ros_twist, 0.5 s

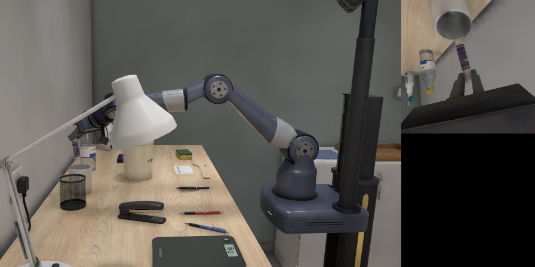R 847 -99 1083, 67 -49 -56, 59 81 0, 18. Camera 583 1258 1365, -13 -97 -19, -99 13 4

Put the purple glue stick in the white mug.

twist: {linear: {x: -0.006, y: 0.005, z: -0.046}, angular: {x: 0.00, y: 0.00, z: 0.00}}
gripper: {position: 0.000}
